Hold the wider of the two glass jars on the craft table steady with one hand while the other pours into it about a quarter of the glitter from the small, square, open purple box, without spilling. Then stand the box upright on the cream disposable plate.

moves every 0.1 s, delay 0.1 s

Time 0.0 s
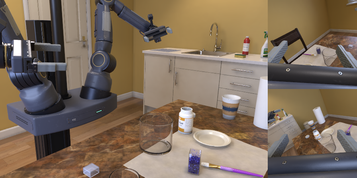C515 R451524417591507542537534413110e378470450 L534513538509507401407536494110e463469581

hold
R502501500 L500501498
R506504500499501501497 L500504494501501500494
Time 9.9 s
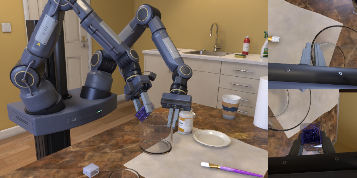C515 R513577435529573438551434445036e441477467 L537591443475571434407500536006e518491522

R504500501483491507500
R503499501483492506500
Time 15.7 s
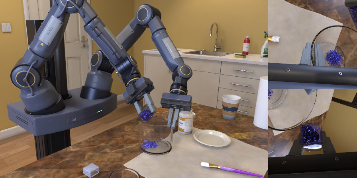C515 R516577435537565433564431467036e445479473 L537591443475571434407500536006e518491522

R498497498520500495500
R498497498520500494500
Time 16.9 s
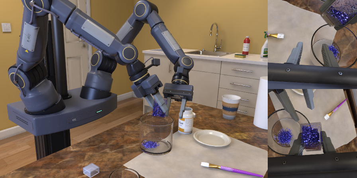C515 R530575442555583496549464421036e431481438 L540582451475570434407500536042e515486528

R552498527517500494500 L515479540
R551500527516500495500 L516480542500500500505
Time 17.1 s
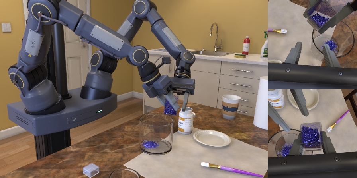C515 R538574446558582504548469418036e437488433 L543579457475570434407501536047e514483534

R549507526515500496500 L518481545
R546513525513500496500 L517481544500500500504
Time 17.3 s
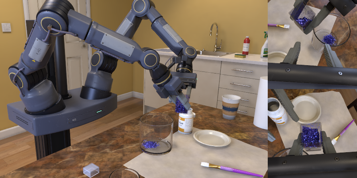C515 R552574452561578515547479414036e444495430 L547574468475570433407501536052e513481539

R544523523511501496500e536553495 L517481543
R540530521509501496500e534554500 L515483538500501500503
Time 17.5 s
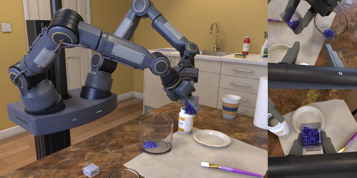C515 R559577456563575521547485413036e451504429 L550571475475570433407501536056e512480544

R538537519508500497500e532556506 L513486533
R536537520508500497500 L510488526
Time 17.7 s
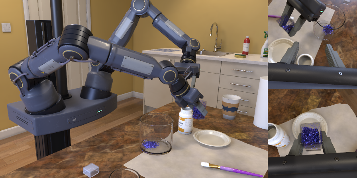C515 R570584460565571526545491411036e458515428 L555567485475570434407501536059e511479547

R532537518507500497500 L506491518
R528536516505500498500 L503494512
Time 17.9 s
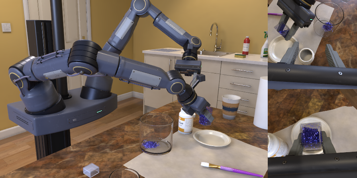C515 R578592464566569530545495411036e464526430 L557565490475570434407501536059e511479550

R520530512504500498500
R513524510503500498500 L499499501
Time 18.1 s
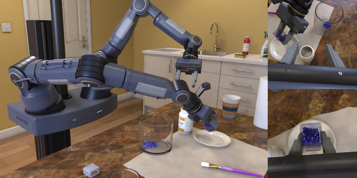C515 R584599466567567533545498411036e469537434 L558564492475570434407501536059e510478551

R507517506502500499500
R503510504
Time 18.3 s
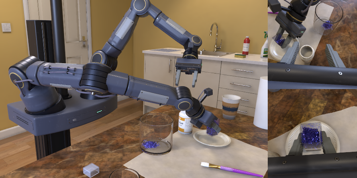C515 R586603467568565534545499411036e471544437 L558564492475570434407501536059e510478551

R501504501
hold
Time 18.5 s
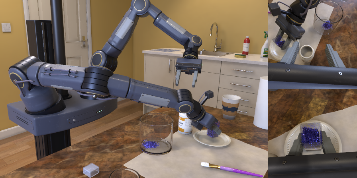C515 R587605468568565534545500411036e472547438 L558564492475570434407501536059e510478551

hold
R498499501
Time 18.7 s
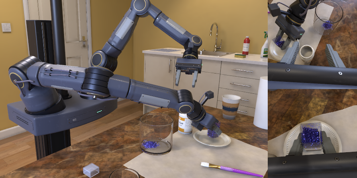C515 R587606468568565534545500411036e472547438 L558564492475570434407501536059e510478551

hold
hold
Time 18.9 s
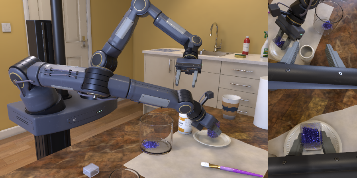C515 R587606468568565534545500411036e472547438 L558564492475570434407501536059e510478551

hold
R499502500
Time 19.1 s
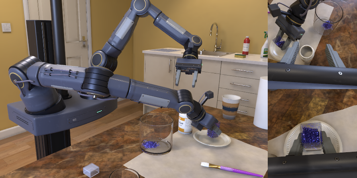C515 R587606468568565534545500411036e472547438 L558564492474570434407501536059e510478551

R499505500
R498506500
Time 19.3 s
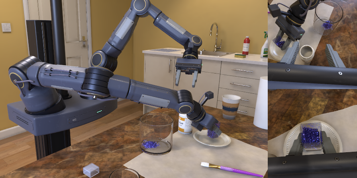C515 R587607468568565534545500411036e472548439 L558564492474570434407501536059e510478551

R498505500
R498504500
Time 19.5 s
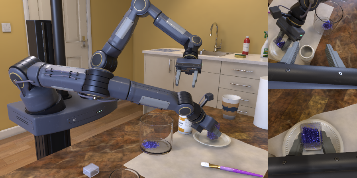C515 R587608468568565534545500411036e472549439 L558564492474570434407501536059e510478551

R499503500
hold
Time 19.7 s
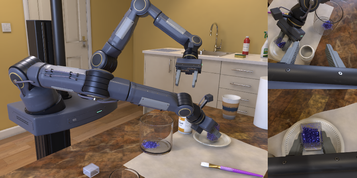C515 R587609468568565534545500411036e472550439 L558564492474570434407501536059e510478551

R498501500500500500521
hold
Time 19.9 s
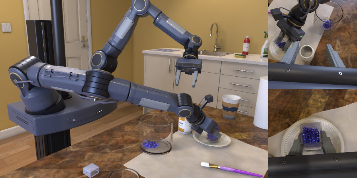C515 R587610468568565534545500411036e472550439 L558564492474570434407501536059e510478551

hold
hold
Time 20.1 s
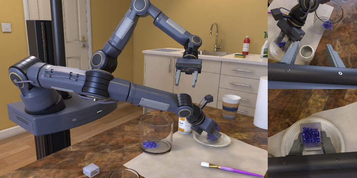C515 R587610468568565534545500411036e472550439 L558564492475570434407501536059e510478551

hold
hold
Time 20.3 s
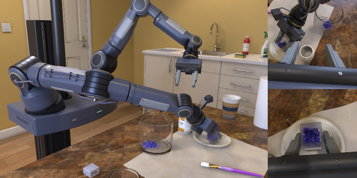C515 R587610468568565534545500411054e472550439 L558564492474570434407501536059e510478551

hold
hold
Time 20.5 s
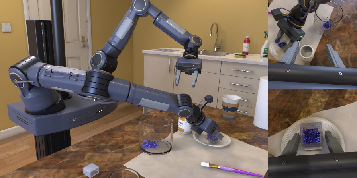C515 R587610468568565534545500411057e472550439 L558564492474570434407501536059e510478551

hold
R498495499
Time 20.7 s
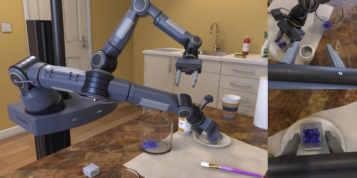C515 R587610468568565534545500411057e472550439 L558564492474570434407501536059e510478551

R496491498
R492483496
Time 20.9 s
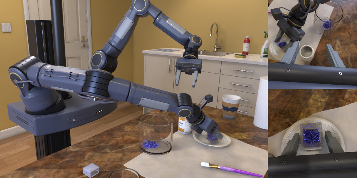C515 R587609468568565534545500411057e472550439 L558564492474570434407501536059e510478551

R488476494500500499505
R483468491
